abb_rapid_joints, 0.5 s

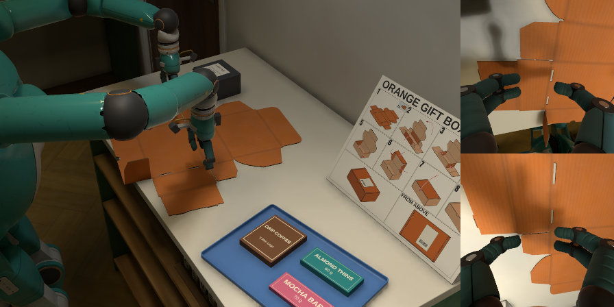R joints 98 51 -93 83 106 -69 -45, 531 -146 66, -1 13 -99, -3 99 13, 48, tips 0 -33 130, 12 32 130, -12 32 130. L joints 84 52 -70 83 -88 82 -41, 533 166 66, -1 -12 -99, 3 -99 12, 48, tips 0 33 130, 12 -32 131, -12 -32 130. Torso joints 478. Base. Camera 239 -1287 947, 25 76 -60, 95 -32 -1
T_ROB_R: MoveAbsJ [98.1,51.4,-92.7,82.5,106.3,-68.5,-44.5], vmax, fine, tool0;
T_ROB_R: g_MoveTo 47.7;
T_ROB_R: Set_thumb [0.0,-32.6,129.8];
T_ROB_R: Set_index [11.5,32.2,130.4];
T_ROB_R: Set_middle [-11.5,32.2,130.4];
T_ROB_L: MoveAbsJ [83.5,51.6,-69.6,82.7,-88.0,82.0,-40.5], vmax, fine, tool0;
T_ROB_L: g_MoveTo 47.9;
T_ROB_L: Set_thumb [0.0,33.2,129.6];
T_ROB_L: Set_index [11.5,-31.9,131.1];
T_ROB_L: Set_middle [-11.5,-31.8,130.5];
Set_torso [477.8];
Set_base [0.0,0.0,0.0];

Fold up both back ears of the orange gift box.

T_ROB_R: MoveAbsJ [93.8,42.2,-92.8,61.7,107.3,-69.4,-54.9], vmax, fine, tool0;
T_ROB_R: g_MoveTo 48.3;
T_ROB_R: Set_thumb [0.0,-32.3,129.4];
T_ROB_R: Set_index [11.5,32.5,130.5];
T_ROB_R: Set_middle [-11.5,32.5,130.5];
T_ROB_L: MoveAbsJ [83.0,43.4,-71.4,63.6,-90.0,79.7,-54.2], vmax, fine, tool0;
T_ROB_L: Set_thumb [0.0,33.2,129.7];
T_ROB_L: Set_index [11.5,-31.7,130.3];
T_ROB_L: Set_middle [-11.5,-31.9,130.4];
